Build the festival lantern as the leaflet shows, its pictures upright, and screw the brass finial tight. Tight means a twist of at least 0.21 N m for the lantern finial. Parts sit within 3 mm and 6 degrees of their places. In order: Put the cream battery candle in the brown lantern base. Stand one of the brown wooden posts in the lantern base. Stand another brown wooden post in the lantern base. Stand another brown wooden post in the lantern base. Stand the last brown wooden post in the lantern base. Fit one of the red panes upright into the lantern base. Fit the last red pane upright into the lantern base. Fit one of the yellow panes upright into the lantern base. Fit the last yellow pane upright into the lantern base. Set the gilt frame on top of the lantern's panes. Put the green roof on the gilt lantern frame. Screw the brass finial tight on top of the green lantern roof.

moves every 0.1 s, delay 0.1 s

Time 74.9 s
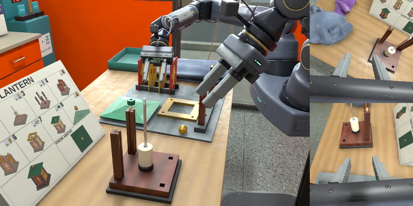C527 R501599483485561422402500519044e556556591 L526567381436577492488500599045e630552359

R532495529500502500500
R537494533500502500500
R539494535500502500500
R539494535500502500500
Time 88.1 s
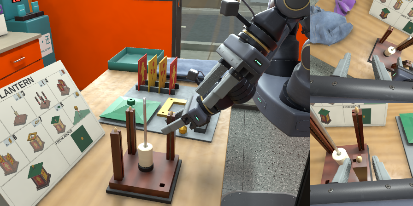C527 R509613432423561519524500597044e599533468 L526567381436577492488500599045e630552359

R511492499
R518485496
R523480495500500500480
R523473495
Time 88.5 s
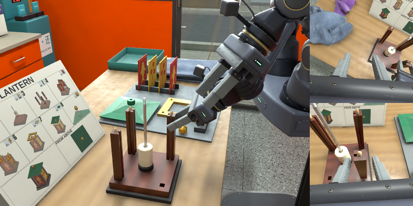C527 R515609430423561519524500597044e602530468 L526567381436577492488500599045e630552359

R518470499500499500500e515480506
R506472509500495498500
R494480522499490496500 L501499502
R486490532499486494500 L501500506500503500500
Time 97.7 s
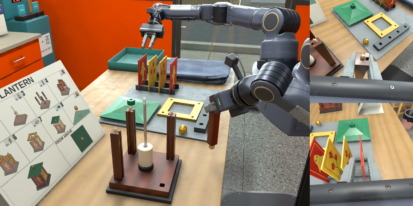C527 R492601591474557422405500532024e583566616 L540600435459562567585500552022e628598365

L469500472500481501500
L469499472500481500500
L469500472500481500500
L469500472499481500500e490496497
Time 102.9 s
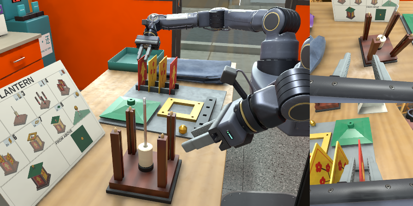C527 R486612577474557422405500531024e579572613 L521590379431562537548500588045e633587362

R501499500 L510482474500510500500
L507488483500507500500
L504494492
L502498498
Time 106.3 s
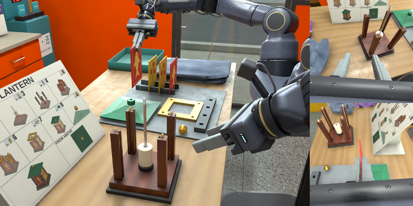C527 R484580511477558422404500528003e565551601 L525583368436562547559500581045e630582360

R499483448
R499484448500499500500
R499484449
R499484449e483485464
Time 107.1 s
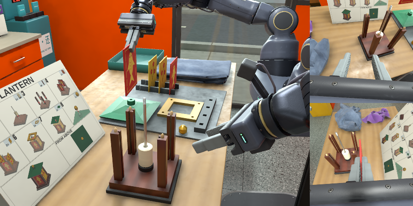C527 R483567465479557421403500525003e549540571 L525583368436562547559500581045e630582360

R499483448
R499483447
R499485449500500501500
R500485451
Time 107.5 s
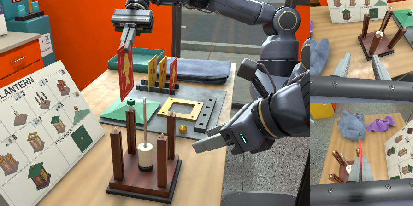C527 R482560442480558421403501524003e545537550 L525583368436562547559500581045e630582360

R500489455499499501500
R500496462
R499509476
R500519489
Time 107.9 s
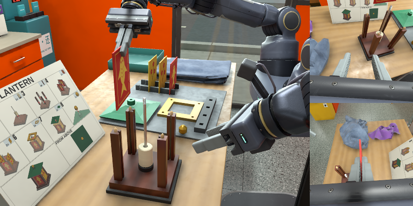C527 R481557423481557420403500523003e545538528 L525583368436562547559500581045e630582360

R501520498
R502514501500500500500
R502507501
hold
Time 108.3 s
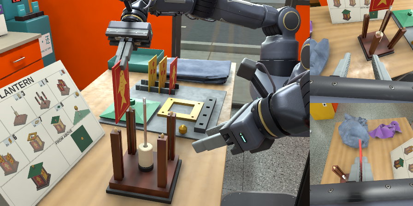C527 R481565421481557420403500523003e545542526 L525583369436562547559500581045e630582360

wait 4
R501498502
hold
hold
hold
R502501501
R501504501
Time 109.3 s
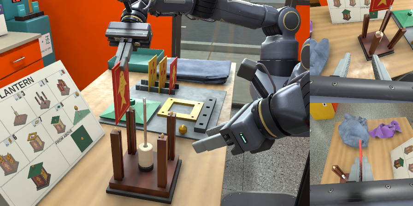C527 R481565421481557420403500523003e544542526 L525583368436561547559500581045e630582360

R501507501
R501508501
R502507501
R501505501
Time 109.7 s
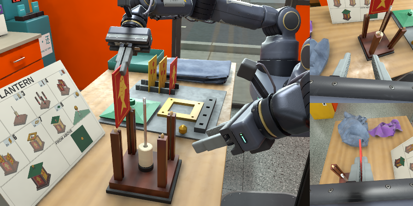C527 R481569421481557420403500523003e544544527 L525583368436561547559500581045e630582360

R501504501
hold
R502500501
hold
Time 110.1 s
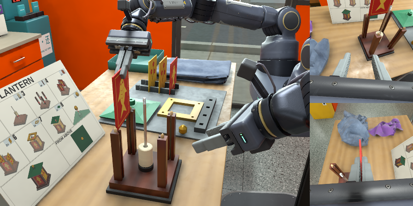C527 R481570421481557420403500523003e544545527 L525583368436561547559500581045e630582360

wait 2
R501502501
R501508501
R501516502
R502523502
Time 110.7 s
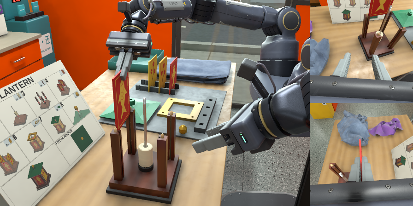C527 R481572421481557420403500523003e543546527 L525583368436561547559500581045e630582360

R501528501
R502529500
R502531501
R502530502e498514501
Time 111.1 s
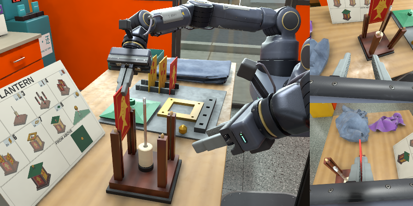C527 R481584421481557420403500523003e542552529 L525583368436561547559500581045e630582360

R502530501
R501528501
R501528501
R501524501
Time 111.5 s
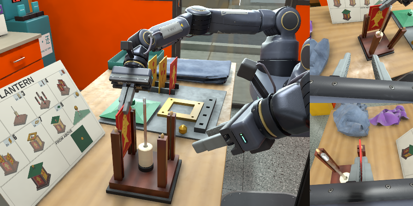C527 R481597421481557420403500523003e541558529 L525583368436561547559500581045e630582360

R501517501
R501511501
R501506502
R501503501500500500521
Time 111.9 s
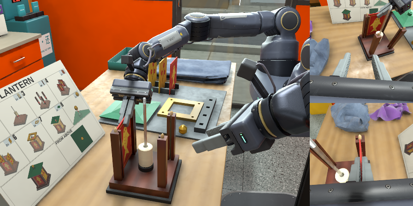C527 R481606421481557420403500523003e541564529 L525583368436561547559500581045e630582360

R502500501
R502500501
hold
hold
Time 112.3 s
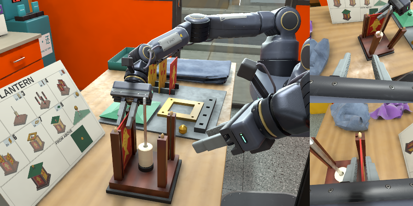C527 R481607421481557420403500523023e541564529 L525583368436561547559500581045e630582360

hold
hold
hold
R502496505
R503492510
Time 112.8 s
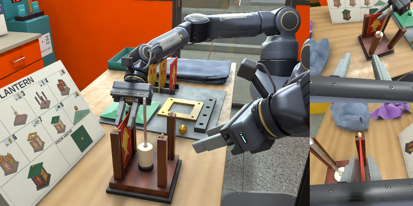C527 R481607421481557420403500523024e541564529 L525583368436561547559500581045e630582360

R505487518
R507482523
R507475525
R507471523
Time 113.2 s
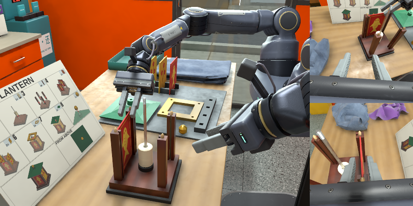C527 R483600429480557420403500524024e540560538 L525583368436561547559500581045e630582360

R509475527
R511483534e504482534
R513493543500501500500
R515499550
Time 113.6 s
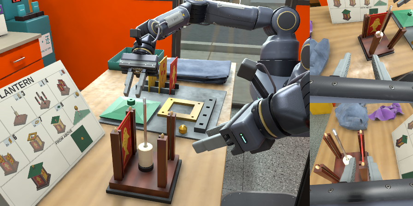C527 R486592442480557420403500524024e541551551 L525583368436561547559500581045e630582360

R517503552
R517503552500501499500
R517503553
R516503552
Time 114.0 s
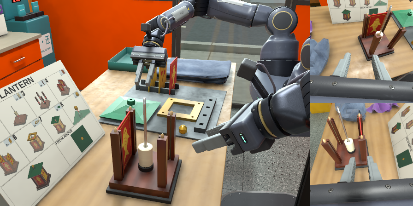C527 R493593464479557421403500526024e547548573 L525583368436561547559500581045e630582360

R516504553500500500500
R516503552e527503541
R517503553500501500500
R516503552
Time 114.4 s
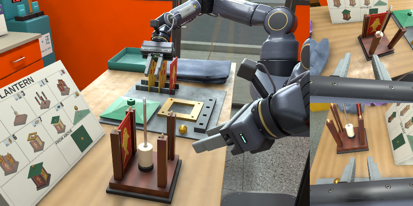C527 R500595487478558421404500527024e558549593 L525583368436561547559500581045e630582360

R516503552
R516503554500500500500
R516503552500501500500
R516504553
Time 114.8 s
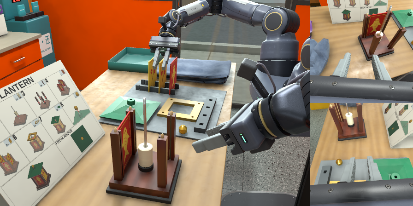C527 R506596510477558422404500528024e573552609 L525583368436561547559500581045e630582360

R516504551
R516504552499501500500e540510521
R516503552e540508518
R517503553e537508514
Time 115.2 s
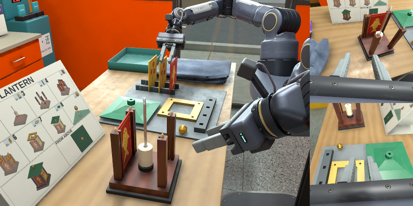C527 R513598532475557422405500530024e591557619 L525583369436561547559500581045e630582360

R516504552500500500500
R516504553500501500500
R516503552
R515503551500501500500
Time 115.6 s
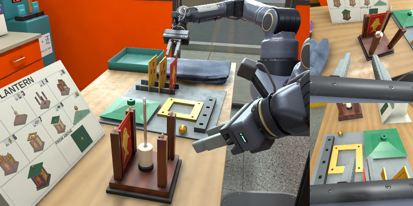C527 R520600555474557422405500531024e607560625 L525583369436561547559500581045e630582360

R515504550
R515504545
R511502534
R507501522
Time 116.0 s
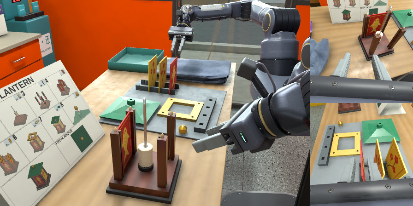C527 R526601575474557422405500532024e618563627 L525583369436561547559500581045e630582360

R503500510501501500500
hold
R501500500500500500500
R501500500
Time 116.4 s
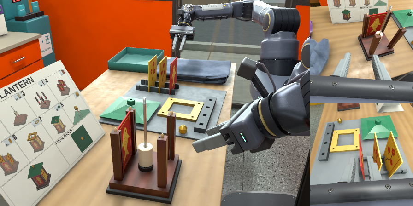C527 R527601579473557423405499533024e621563627 L525583369436562547559500581045e630582360

R501500499
R500501496
R498505493
R496510486
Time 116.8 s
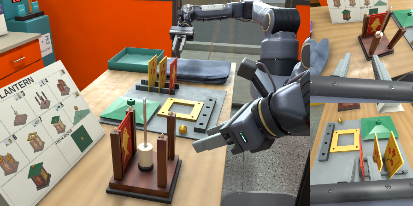C527 R527602578473557422405500532024e621564627 L525583369436562547559500581045e630582360

R494513481500499499500
R494514479
R494513480
R495512483
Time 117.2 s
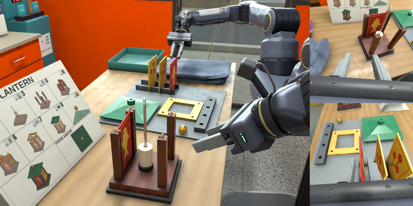C527 R524608570475557422405501531024e616566626 L525583369436562546559500581045e630582360

R496510486e492502499
R498506490
R499503494
hold
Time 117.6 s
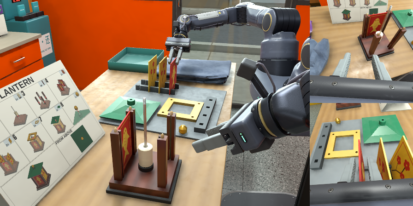C527 R522612565475557422405501531024e613568626 L525583369436562547559500581045e630582360

R501500500
R501500500500500500476
hold
hold
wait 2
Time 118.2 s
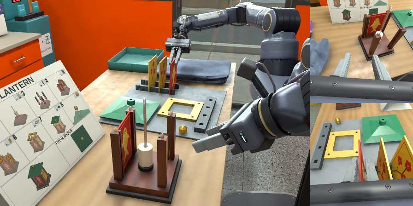C527 R522612564475558422405501531008e613568626 L525583369436562547559500581045e630582360

hold
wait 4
R502499499
hold
hold
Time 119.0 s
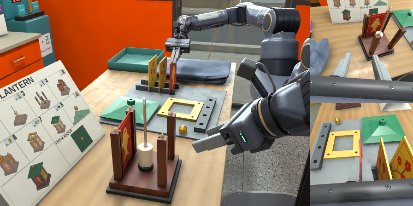C527 R522612564474558422405500532003e613568626 L525583369436562547559500581045e630582360

R501500500499500500500
hold
R502499500
R502495500
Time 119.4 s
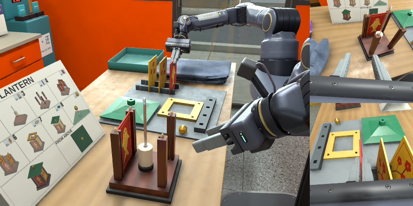C527 R522612564474557422405500532003e613569626 L525583369436562547559500581045e630582360

R501488500
R501478500
R501470497
R500468485
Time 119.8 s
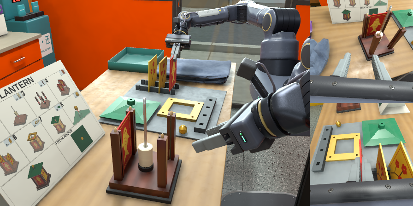C527 R522606564474557422405500532003e613566626 L525583369436562547559500581045e630582360

R499471472
R498476460500499500500
R497481452
R496484449
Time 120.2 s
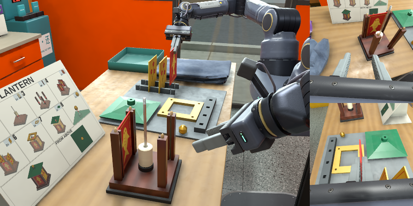C527 R521595550475558422405501531003e609558625 L525583369436562546559500581045e630582360

R497484448500499501500e473481491
R497484448e469478487
R497484450
R497484451500499500500
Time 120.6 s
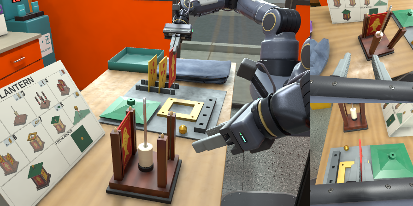C527 R519588527476558422405500530003e597550621 L525583369436562546559500581045e630582360

R497483450
R497484448
R497484450
R497483449499499501500e469475469
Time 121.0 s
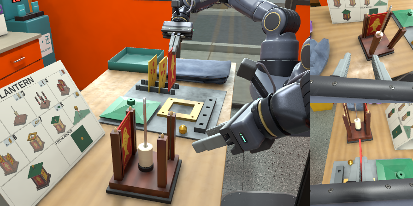C527 R517582505477558422404501529003e583541612 L525583369436562546559500581045e630582360

R497483450e470475465
R497484451500499500500
R497484449
R496484449
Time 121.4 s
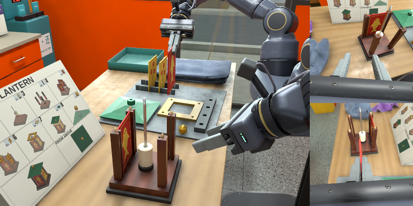C527 R516575483478558421404501527003e570530598 L525583368436562546559500581045e630582360

R497484450500499501500
R497483451
R497484451
R497484450500500500500
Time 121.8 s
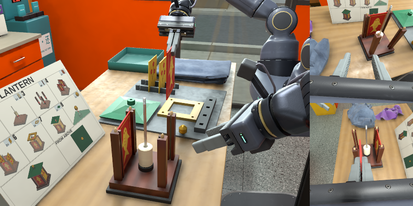C527 R514568460479558421403500526003e560524580 L525583368436562546559500581045e630582360

R497484450500499500500
R496484451e489494453
R496484452
R497483450
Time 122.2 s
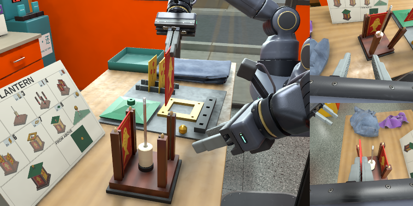C527 R512562438480558421403500525003e554520559 L525583368436562546559500581045e630582360

R497485451500499501500
R497490457
R497497465
R499510478
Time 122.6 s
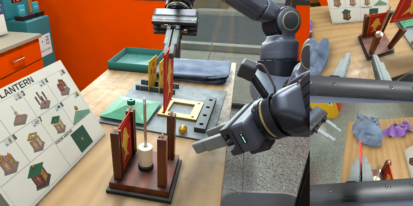C527 R511557417481558421403500523003e551521539 L525583368436562547559500581045e630582360

R500520490499500500500
R500520498
R501514501
R502507501
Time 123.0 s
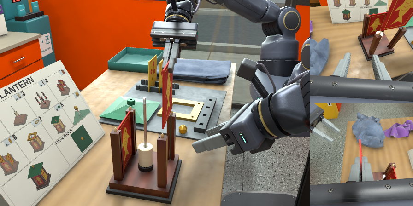C527 R510564413481558420403500523003e550526533 L525583368436562547559500581045e630582360

hold
hold
R501499502
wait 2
R501498502
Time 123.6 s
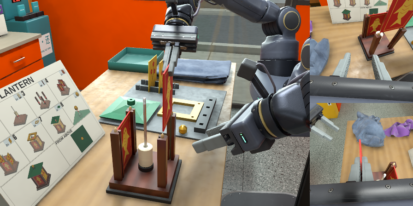C527 R510565413481558421403500523003e549526533 L525583368436561547559500581045e630582360

hold
hold
hold
R501501502
R501504503
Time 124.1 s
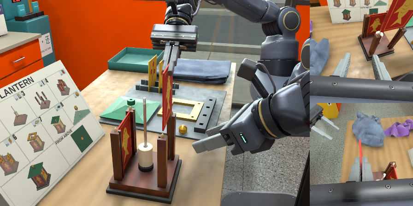C527 R510565413481558421403500523003e549526533 L525583368436561547559500581045e630582360

R501507503
R501509503
R501508502
R501506501
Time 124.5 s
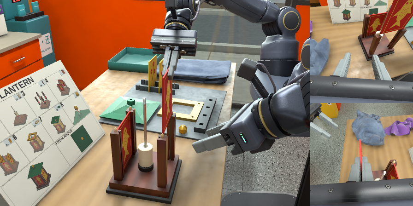C527 R510569414481558421403500523003e549527534 L525583368436561547559500581045e630582360

R502504501
R502503501
hold
R501499501
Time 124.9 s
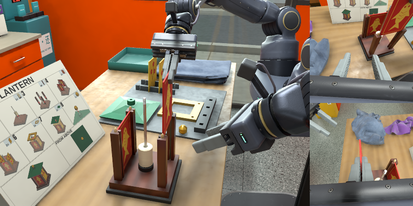C527 R510571414481558421403500523003e548528534 L525583368436561547559500581045e630582360

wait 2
R501503501
R501508501
R501516502e499504498
R501523502
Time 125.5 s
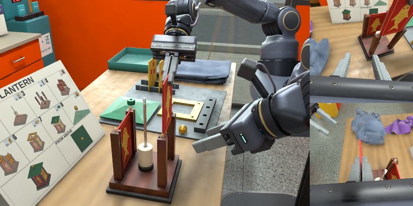C527 R510573414481558421403500523003e548529534 L525583368436561547559500581045e630582360

R502528501
R501529501
R501530501
R501530501
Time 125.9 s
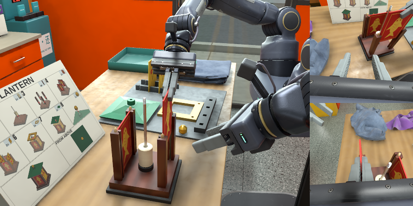C527 R510584414481558420403500523003e546533533 L525583368436561547559500581045e630582360

R501530501
R501530502
R502527501
R502524501
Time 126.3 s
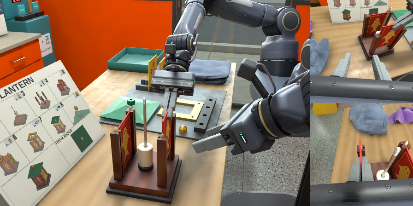C527 R510598414481558420403500523003e544540532 L525583368436561547559500581045e630582360

R501517501
R501512502
R501506502
R501503501500500500521
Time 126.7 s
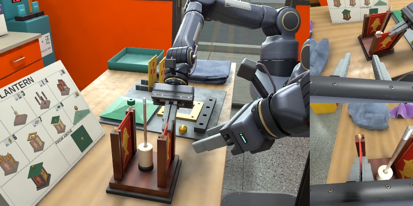C527 R510606414481558420403500523003e543544531 L525583368436561547559500581045e630582360

hold
hold
hold
hold
